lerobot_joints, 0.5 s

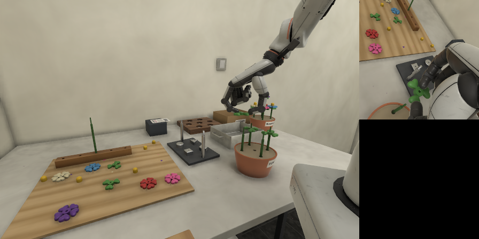R joints 71 -2 131 29 59 -112, 302 -317 217, -4 8 -100, 100 -5 -5, 15, tips 24 41 155, 25 91 156, 9 64 89, -15 61 79, -31 59 72. Torso joints 582. Base. Camera 290 298 365, 37 -89 -27, -92 -38 -1
{"j1.pos": 71.3, "j2.pos": -2.1, "j3.pos": 130.7, "j4.pos": 29.0, "j5.pos": 59.5, "j6.pos": -112.3, "grip.pos": 11, "thumb_x.pos": 24.1, "thumb_y.pos": 41.1, "thumb_z.pos": 154.8, "index_x.pos": 24.8, "index_y.pos": 91.2, "index_z.pos": 156.0, "middle_x.pos": 9.1, "middle_y.pos": 64.1, "middle_z.pos": 88.7, "ring_x.pos": -14.7, "ring_y.pos": 61.1, "ring_z.pos": 79.4, "little_x.pos": -31.3, "little_y.pos": 59.4, "little_z.pos": 72.2, "t1.pos": 582.0, "forward.pos": 0.0, "left.pos": 0.0, "turn_left.pos": 0.0}

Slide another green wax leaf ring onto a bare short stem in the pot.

{"j1.pos": 74.9, "j2.pos": -3.6, "j3.pos": 133.0, "j4.pos": 32.5, "j5.pos": 58.6, "j6.pos": -121.0, "grip.pos": 0, "thumb_x.pos": 24.4, "thumb_y.pos": 47.0, "thumb_z.pos": 151.8, "index_x.pos": 25.4, "index_y.pos": 87.3, "index_z.pos": 154.1, "middle_x.pos": 9.1, "middle_y.pos": 64.4, "middle_z.pos": 89.5, "ring_x.pos": -15.0, "ring_y.pos": 61.6, "ring_z.pos": 79.0, "little_x.pos": -30.4, "little_y.pos": 58.7, "little_z.pos": 73.0, "t1.pos": 582.0, "forward.pos": -0.2, "left.pos": 0.1, "turn_left.pos": 0.0}
